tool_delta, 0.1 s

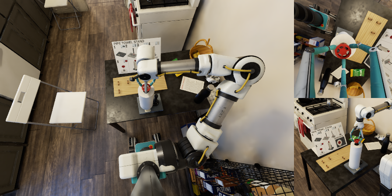R -7 724 361, 0 100 0, 1 0 100, 51, tips 0 -32 199, 29 13 199, -26 18 199. Camera 1075, 0 93 37, 100 0 0

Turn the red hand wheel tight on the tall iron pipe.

R500500500500500501498t500500500i500500500m500500500
